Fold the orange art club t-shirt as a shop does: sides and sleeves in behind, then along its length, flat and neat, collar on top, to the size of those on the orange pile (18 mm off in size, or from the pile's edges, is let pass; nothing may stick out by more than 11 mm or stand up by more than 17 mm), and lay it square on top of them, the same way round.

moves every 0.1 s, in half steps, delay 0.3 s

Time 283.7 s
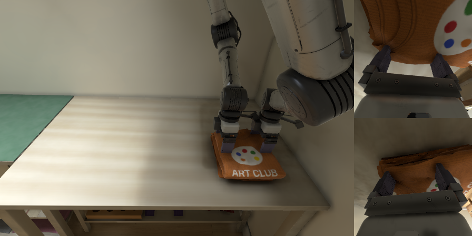C535 R582616381500600500499500400094e557528315 L547616381500600500499500400094e549536455

R500484500499510502500 L496486501500508500500e513494502
R502490501501512502491 L494490502502512499491
R504494501500516500500 L494492502502516499500
R504494501498520501487 L488494501500522500487
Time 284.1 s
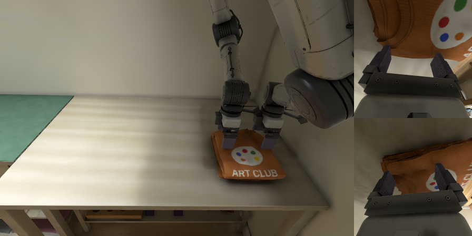C535 R582611381500600499495499400094e558527313 L547611380500600500495500400094e551535456

R503494503498524501500 L487496504502526499500
R505496505498528501488 L487496506502528499495
R505496505501532502500 L485494504501530498500
R505496505501534502496 L483496507501532498495
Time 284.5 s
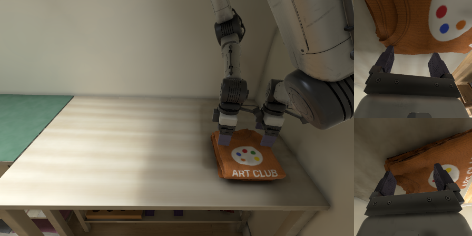C535 R582610382499600499481499402083e558527313 L545610381501600501481501402081e553534456

R505496503499534502500 L483496505502534499500e519490495
R507496504498534501495 L485496504502534499496
R508496506498534501500 L489498505502534499500
R505500505499532502495 L489498505502534499495
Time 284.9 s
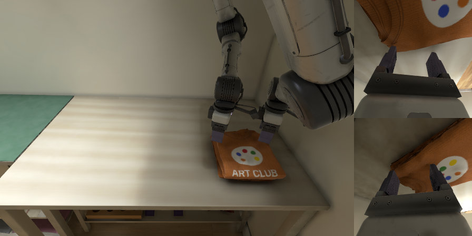C535 R584609382498600499458498409072e557529314 L541609382503600502458503409071e555532456

R505500503499530502500 L493498504501532498500
R505498503498530501497 L495500504501528498497
R503500503498530501500 L497500505502528499500e518488491
R501502504501528502497 L501500504502528499497
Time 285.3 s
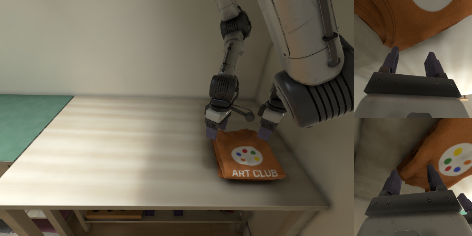C535 R585608383496600498434496425062e555530316 L539608384505600502434505425062e559530454

R504502505500530500500 L503502503500530500500
R503504503498532501497 L502504506502532499497
R504504505499532502500 L502504508501532498500
R503504503499532502496 L504504505501532498496
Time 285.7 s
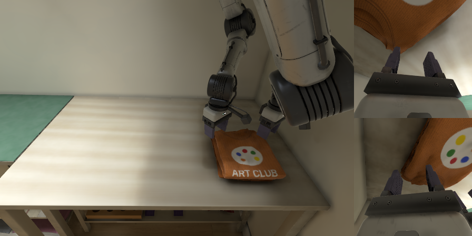C535 R586608384495600498421495439056e554531318 L539608384506600502421506439056e562528453

R501504504498532501500 L504504505502532499500e521486486
R501504504498532501497 L503504503502532499497
R503504503498530501500 L505504503502530499500
R503506503501528502497 L504506505502528499497e506496498
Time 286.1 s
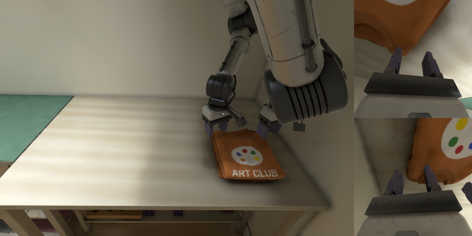C535 R587609385493600499408493461049e552532320 L539609386508600502408508461049e565526451

R503506503501526502500 L504506505501526498500
R501504502498524501497 L501504504499524498497e498502507
R501502504498520501500 L504502501500520500500e493504510
R501504504500516500496 L503504503502516499496
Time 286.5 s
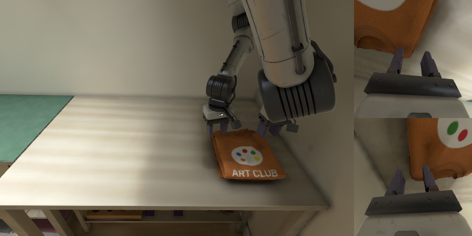C535 R587610386492600500402492483043e550533322 L540610387509600501402509483043e569524449

R502502501500510500500 L503504503502510499500
R502502499500506500500 L502502501500506500500
R500500500500504500500 L500500500
hold
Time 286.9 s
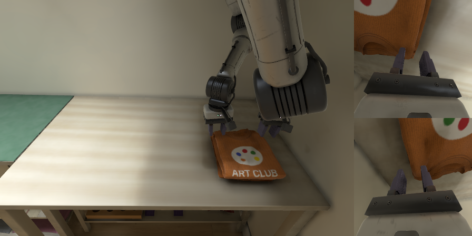C535 R587611386491600500400491498036e549534324 L541611387509600501400509498036e568524450

hold
hold
R500504500 L500502500
R500506500 L500506500
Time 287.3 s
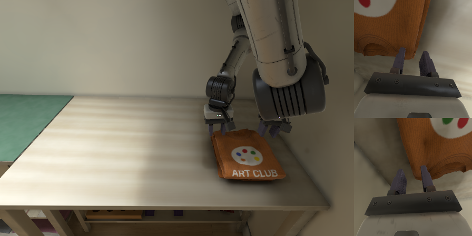C535 R587611386491600500400491500036e549534324 L541611387509600500400509499036e569524450

R500510500 L500510500
R500514500 L500514500501502502500
R498518501499498498500 L500518500
R498520501 L500518500
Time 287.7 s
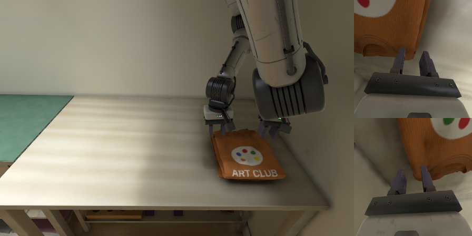C535 R587612386491600500400491500036e549534324 L541612387509600500400509499036e568524450

R498518501499500498500 L498518501499500502500
R500514500 L500516500
R500512500 L500512500
R500508500 L499508498500500500497
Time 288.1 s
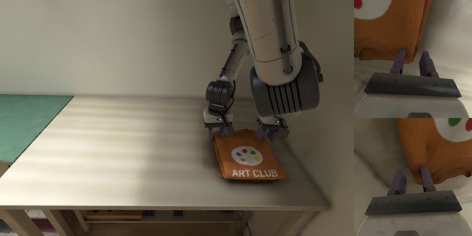C535 R587616386492600500400492499036e548534326 L541616387508600500400508500036e567525449

R498504501
R498502501500500500494 L502500499500500500494
R498500501 L504500501
R496500499500500500491 L506500500500500500494
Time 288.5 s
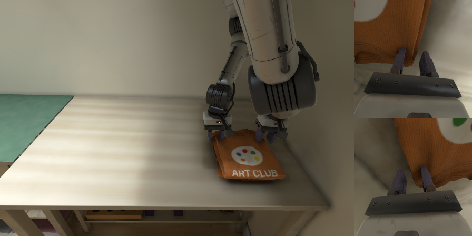C535 R587618386493600500400493499036e548534328 L540618387507600500400507500036e566526448

R496500499 L506500500
R496500499500500500495 L504500501500500500496
R496500499 L504500501
R496500499500500500496 L504500501500500500495
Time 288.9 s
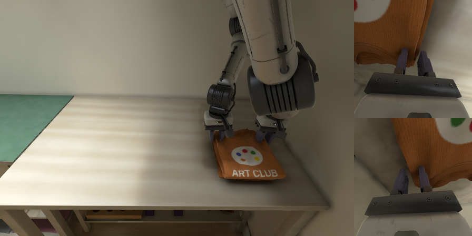C535 R586619386493600500400493499027e547534328 L541618387507600500400507500027e566526448

R496500499 L504500501
R496500501500500500496 L504502501500500500496
R496500499e505500495 L504502499
R496500499500500500496 L504500499500500500496
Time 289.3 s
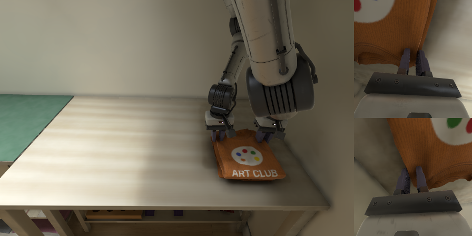C535 R585619386493600500400493499018e547535327 L542618387507600500400507500018e567526449

R496500499 L504500501
R494500502500500500495 L504500501500500500495
R496502501500500500495 L504500501500500500495
R498500499
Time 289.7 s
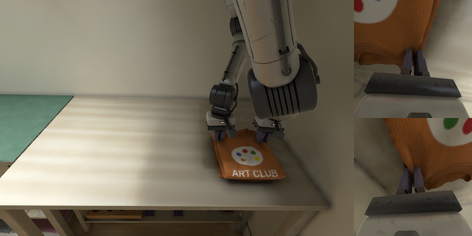C535 R584619386493600500400493499010e547535326 L543618387507600500400507500010e567526449

R498500501 L502500501
R498500501
R498500501500500500490 L502500499500500500490
hold
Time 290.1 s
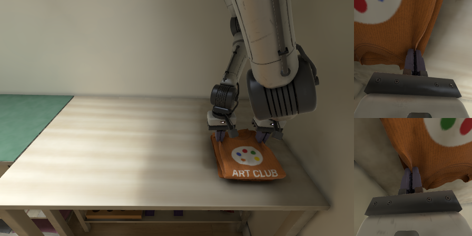C535 R584619386493600500400493499004e547535326 L544618387507600500400507500004e567525449

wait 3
R500498500 L500498500
R500496500 L498496501
R501492502 L499492502
R501488502 L499490502
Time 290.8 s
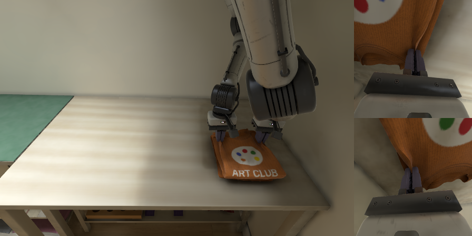C535 R583619386493600500400493499004e546535326 L544618387507600500400507500003e567525449

R501488502 L499490502
R499492502 L498492501501498502500
R499494504 L501494502
R499496504 L501496504500500500500
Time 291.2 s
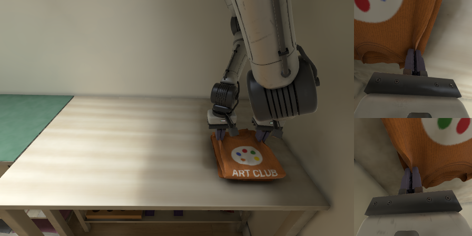C535 R583617387493600500400493499004e547535325 L544617388507600500400507500003e568525450

R500496506 L500496506
R500498508 L498496507
R500498508 L498498507
R500498508 L500498508
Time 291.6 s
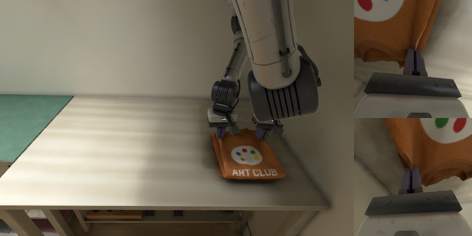C535 R583615387493600500400493499004e547535325 L544615388507600500400507499003e568524451

R500498506 L498498507
R500498508 L498500507
R500500506 L498502507
R500502506 L500502506
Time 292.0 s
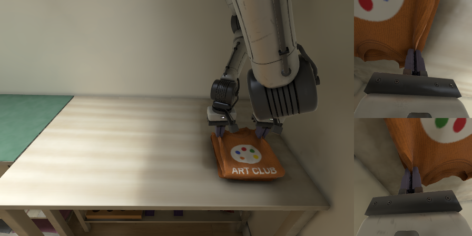C535 R583615389493600500400493499004e547535326 L544615389507600500400507499003e568524452

R500504506 L500502506
R500504506 L500504506
R498504507 L498506507
R500504506 L500506506
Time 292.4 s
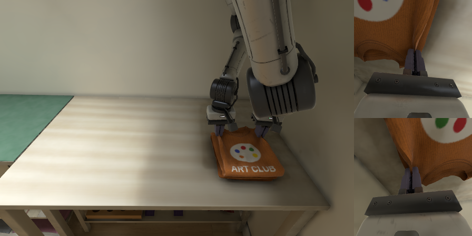C535 R583615391493600500400493499004e547535328 L544615391507600500400507499003e568524453

R499504504 L499504504
R501502504
hold
hold
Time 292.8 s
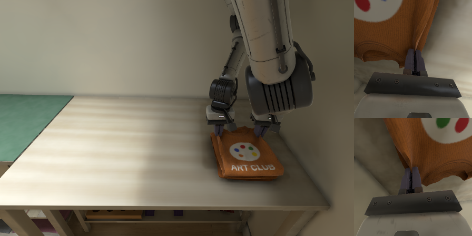C535 R583616392493600500400493499004e547535329 L543616392507600500400507499003e568524454

hold
R500502500 L500502500
R500504500 L500504500e491506505
R500506500502500499500 L502506499e484510509
R498506499 L501506502e484510509
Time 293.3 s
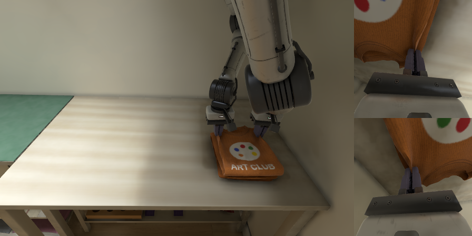C535 R583616392493600500400493499004e547535330 L543616393507600500400507499003e568524454

R499506498 L500504500e491506505
R500504500500500500510 L500504500499500498510
hold
R502500499500500500519 L498500501500500500519
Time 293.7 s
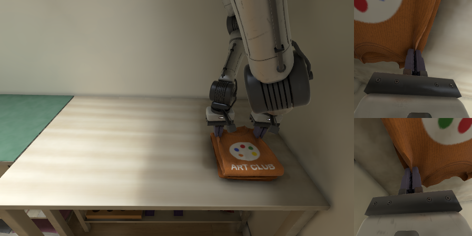C535 R583617392493600501400493499004e547535330 L543617393507600500400507500003e565525456

R506500500 L496500499
R508500500500500500515 L492500500500500500518
R510500499 L490500501
R512500499500500500509 L487500499500500500510
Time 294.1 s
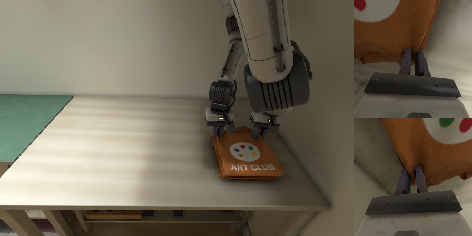C535 R584618392493600501400493499023e547534331 L543618393507600500400507500022e564526456

R513498501 L487498499
R511498501499500498504 L489498499500500500505
R509496502 L492496500
R506490500500500500504 L492490500500500500503
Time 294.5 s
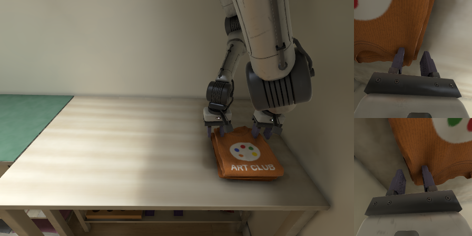C535 R586618392493600501400493499040e548533332 L540618393507600500400507500041e563527456

R504484499 L496484501
R501480498500500500503 L500480500501500502503
R500474500 L499474498
R499468498499500498503 L499468498501500502504
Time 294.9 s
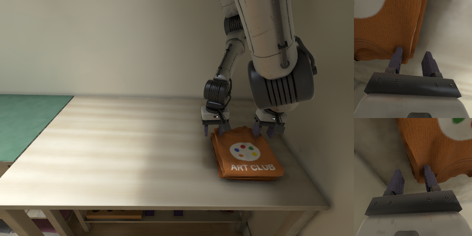C535 R587616392493600501400493499048e549533332 L539616393507600500400507500047e563527456

R499466498 L499468498
R499466496499500498507 L499466496501500502506
R498466492 L500466494
R497466490499500498507 L504464493501500502507e518486497
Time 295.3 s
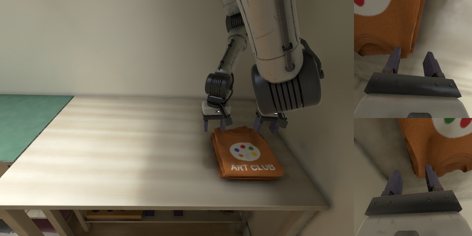C535 R587609392495600500400495499054e549533327 L539609392506600500400506500054e565525458

R496464485 L507462488e521484494
R495460481501500498506 L510460485499500502507
R493458475501500496500 L511460480499500504500
R493460475499500496507 L513460480501500504506
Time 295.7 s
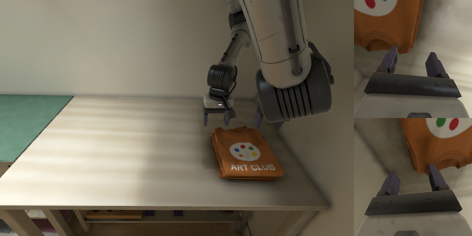C535 R587601390496600500400496499068e550534321 L539601391505600500400505500067e569522458

R493462475 L515460479
R493464475499500498507 L513462480501500502507
R493468477 L513468482
R495474481499500498506e504494472 L510474485499500502506
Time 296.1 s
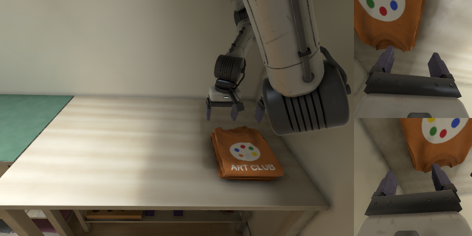C535 R585593385499600500400499499081e549534314 L542593387502600500400502500081e572519457

R496482487 L509482489499500502500
R497488490 L506488492501500502500
hold
hold
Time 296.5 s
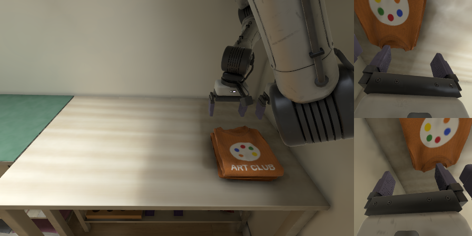C535 R584586380500600500400500499094e550533306 L545586383501600500400501499094e575516455

hold
R499504504500500500487 L501506504499500498487
R496512507501500502474 L502512508501500496474
R494522514501500504500 L502520514500500494500
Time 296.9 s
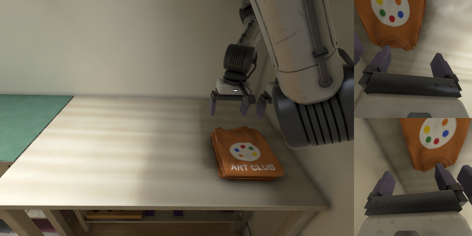C535 R584585379500600500400500499094e550532305 L545585382500600500400500499094e576516454

R491528519501500504460 L505528517499500490466e494504508
R490536524500500506500 L507536523501500487500
R489542526500500506460 L507542525500500485470
R489546526500500506466 L508546527500500485500
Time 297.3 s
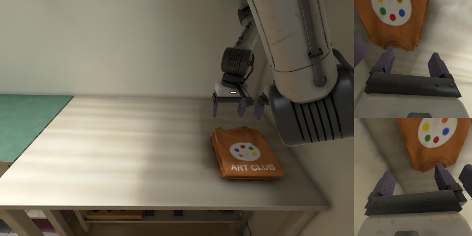C535 R582589382498600500400498499084e549533308 L545590385505600500400505499071e574517456

R487546527500500506462 L507546525501502487475
R490546524500500506500 L509546523501500487500
R491546519502500506467 L505544519499500490479
R492542515 L502542514500500492500e487512499
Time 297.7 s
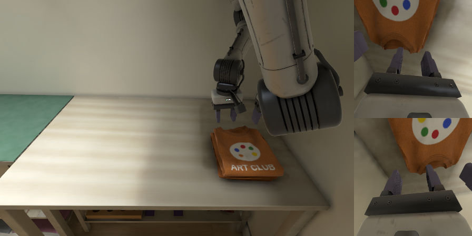C535 R580598387493600500400493500052e548535314 L547598390515599500401515500039e571519458

R496536509501500502500 L501538510500500494500
R499532504 L501532504
R501530502 L501528502
R502526499 L498526499
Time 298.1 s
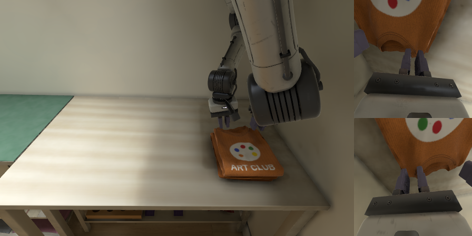C535 R578609391489599500401489499015e546536323 L548609394522597500403522500014e567523458

R504522499 L496522499
R506516500 L494516500
R511514501 L492514500
R515512500 L489512499
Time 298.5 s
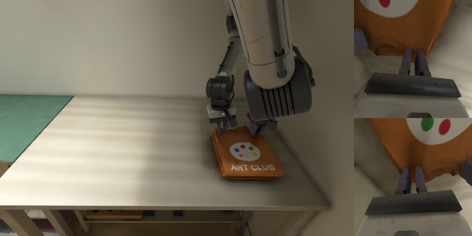C535 R579615391489599500401489500015e545536327 L548615394523597500403523500014e565526457

R515510500 L487510499
R511510501 L490510501
R508512500 L492512500
R506510500 L496512499
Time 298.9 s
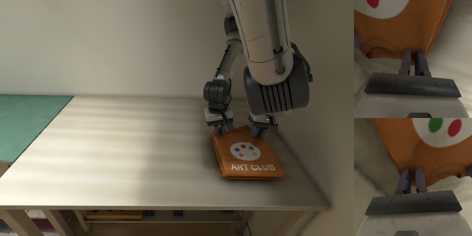C535 R581618391489599501401489500014e546535330 L546617394523597500403523500014e563527456

R504508501 L498508499
L498504501
R500500500 L500500500
R499488496 L501488498e510492499
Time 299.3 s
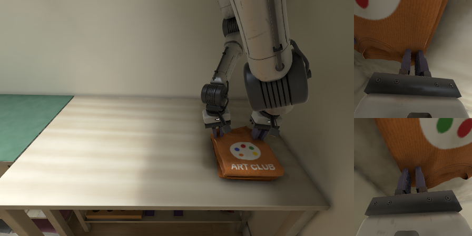C535 R583620392489599501401489500014e547534332 L544620394523597500403523500014e561528456

R498474494 L503472495
R498466492 L504466493
R495466489 L505468490
R489476482 L511476480
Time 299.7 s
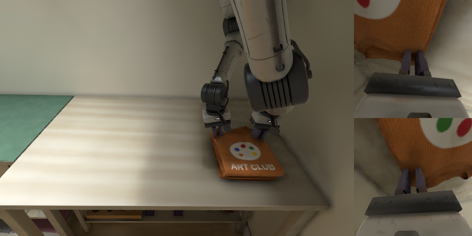C535 R583618391489599501401489500015e547534332 L544618394523597500403523500014e562528456

R484490473 L515488471
R482498468 L513496467
R487500468 L513498467
R493504477 L508504477
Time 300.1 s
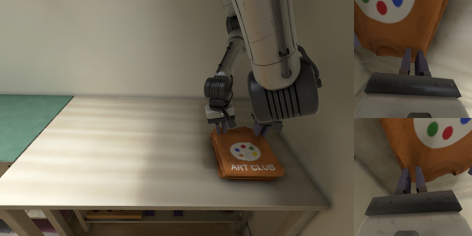C535 R580612387490599501401490500015e546536322 L547612389523597500403523500014e565526454

R499510488 L502510487
R501516496 L498516494e498504486
R503520497 L497520497e496504487
R507518496 L493516496
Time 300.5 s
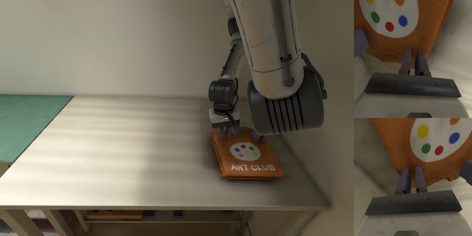C535 R579613382489599501401489500015e544537317 L548612384522597500403522500014e565527450

R510512499 L489514499
R513510502 L488512501
R515510500 L490510501
R511512501 L490512501
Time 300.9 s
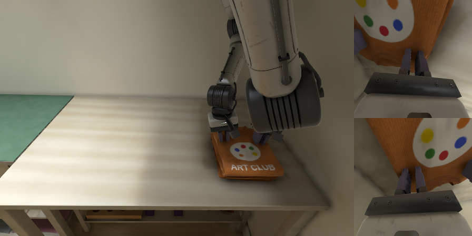C535 R580616381489599501401489500015e544537318 L547616383522597500403522500014e564528448

R508512500 L491512498
R506510500 L494510500
R504508499 L498508499
hold
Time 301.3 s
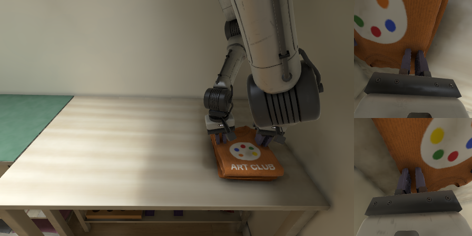C535 R582619382489599501401489500014e545536321 L545618383523597500403523500014e562530447

hold
R501488498 L499486498
R501474496 L501472496
R502466491 L502466493
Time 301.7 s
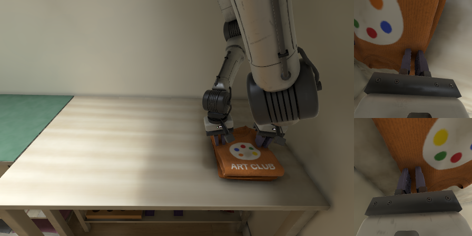C535 R583620382489599501401489500014e546536323 L545620383523597500403523500014e561530446

R501466489 L501468489
R499478482 L503478480
R495490476 L504490470e509498474
R493496469 L507496460
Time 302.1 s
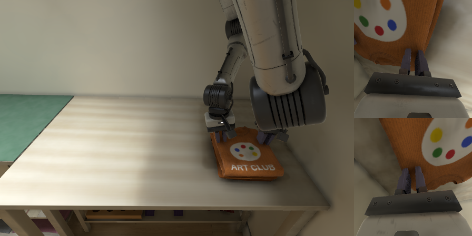C535 R583614380490599501401490499015e546536319 L545614382523597500403523500014e563529447

R493498467e498498463 L510496455
R493498467 L509498460
R494500473 L505500467
R498508484 L500508479
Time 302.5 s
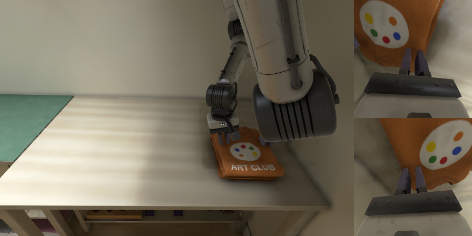C535 R582612374489599501401489500015e545536310 L546611374522597500403522500014e564529440

R501516489 L499516488
R504522493 L496522493
R505524496 L495524497
R506524498 L493524498
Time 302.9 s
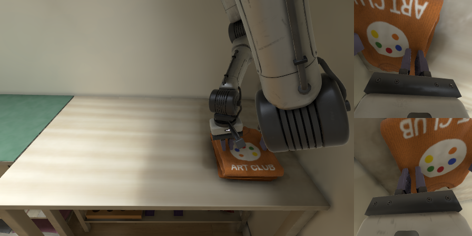C535 R581613369489599501401489500015e544536306 L547612369522597500403522500014e563530436

R506522500 L496520499
R506516500 L494516500
R504510501 L494512502
R504506499
